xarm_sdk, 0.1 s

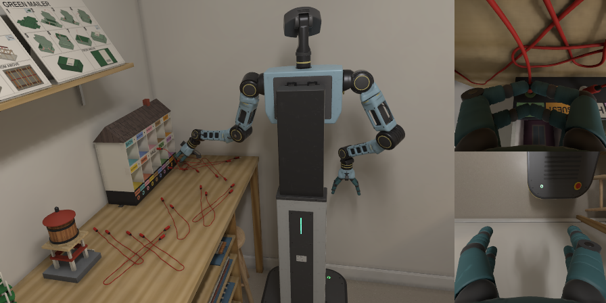R 265 -200 727, 0 0 -100, 0 100 0, 112, tips 19 -66 131, 19 66 131, -19 66 131, -19 -66 131. L 269 748 875, 1 69 -72, -100 2 0, 2, tips 19 8 109, 19 -10 109, -19 -5 108, -19 5 107. Base. Camera -1554 -120 1681, 89 27 -36, 26 -96 -8
right.set_servo_cartesian([264.8, -199.6, 727.2, -179.9, -0.1, -180.0])
right.set_gripper_position(850)
right.move_thumb(18.6, -65.9, 131.1)
right.move_index(18.6, 65.7, 131.2)
right.move_middle(-18.6, 65.7, 131.2)
right.move_ring(-18.6, -65.7, 131.2)
left.set_servo_cartesian([268.9, 748.1, 874.6, 179.9, 43.6, -91.3])
left.set_gripper_position(14)
left.move_thumb(18.5, 8.4, 108.9)
left.move_index(18.6, -9.6, 109.0)
left.move_middle(-18.6, -5.5, 107.6)
left.move_ring(-18.6, 5.1, 107.3)
base.move(0.0, 0.0, 0.0)

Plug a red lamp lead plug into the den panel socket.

right.set_servo_cartesian([264.7, -199.3, 727.3, -179.9, 0.0, -180.0])
left.set_servo_cartesian([268.4, 755.9, 874.1, 179.9, 43.6, -91.3])
left.set_gripper_position(2)
left.move_thumb(18.5, 1.3, 103.8)
left.move_index(18.6, 1.4, 100.0)
left.move_middle(-18.6, 2.1, 101.1)
left.move_ring(-18.6, -2.3, 101.7)
